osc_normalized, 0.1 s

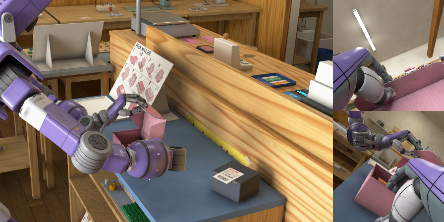R 506 -182 854, 3 58 -82, 2 82 58, 60, tips 15 9 124, 20 85 125, 4 85 125, -13 85 121. L 559 -22 988, 95 -29 -14, -14 1 -99, 0, tips 16 -42 123, 21 -54 125, 2 -54 125, -12 -53 122. Base. Camera -126 -1604 1670, 41 83 -37, 90 -43 3

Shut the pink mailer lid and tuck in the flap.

[0.000, 0.000, 0.000, 0.000, 0.000, 0.000, 0.07, 0.000, 0.000, 0.000, 0.000, 0.000, 0.000, 0.000, 0.000, 0.000, 0.000, 0.000, 0.000, -0.004, -0.004, -0.007, 0.000, -0.041, -0.001, 1.00, 0.000, 0.000, 0.000, 0.000, 0.000, 0.000, 0.000, 0.000, 0.000, 0.000, 0.000, 0.000, 0.000, 0.000, 0.000]
